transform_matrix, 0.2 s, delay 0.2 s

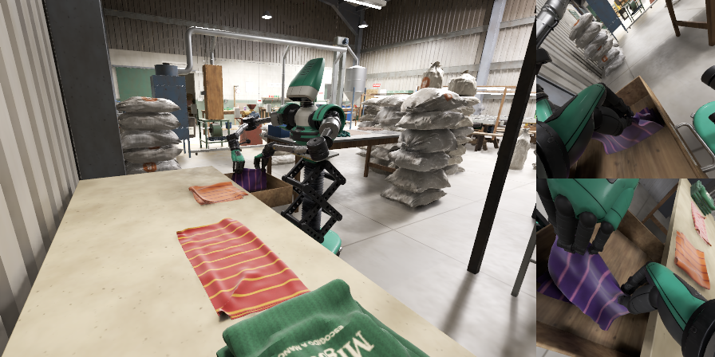R 479 -111 823, 1 -15 -99, 2 99 -15, 0, tips 15 37 125, 22 50 126, 5 51 127, -13 47 121, -27 49 109. L 336 -79 829, 0 -20 -98, 1 98 -20, 0, tips 12 -38 124, 22 -49 125, 1 -50 126, -12 -48 122, -27 -49 109. Base. Camera 1116 1373 1268, -47 -83 -29, -87 49 1
right matrix: -1.000 0.017 0.007 0.479 0.015 0.989 -0.147 -0.111 -0.009 -0.147 -0.989 0.823; gripper: 0.000; thumb: 0.015 0.037 0.125; index: 0.022 0.050 0.126; middle: 0.005 0.051 0.127; ring: -0.013 0.047 0.121; little: -0.027 0.049 0.109
left matrix: -1.000 0.007 0.001 0.336 0.007 0.981 -0.196 -0.079 -0.002 -0.196 -0.981 0.829; gripper: 0.000; thumb: 0.012 -0.038 0.124; index: 0.022 -0.049 0.125; middle: 0.001 -0.050 0.126; ring: -0.012 -0.048 0.122; little: -0.027 -0.049 0.109
base: 0.000 0.000 0.000

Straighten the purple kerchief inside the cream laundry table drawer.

right matrix: -1.000 0.017 0.007 0.479 0.016 0.989 -0.148 -0.111 -0.009 -0.148 -0.989 0.823; thumb: 0.020 0.077 0.103; index: 0.018 0.027 0.114; middle: 0.005 0.036 0.119
left matrix: -1.000 0.007 0.001 0.336 0.007 0.980 -0.196 -0.079 -0.002 -0.196 -0.981 0.829; thumb: 0.020 -0.076 0.103; index: 0.019 -0.027 0.114; middle: 0.005 -0.038 0.119; ring: -0.012 -0.047 0.122
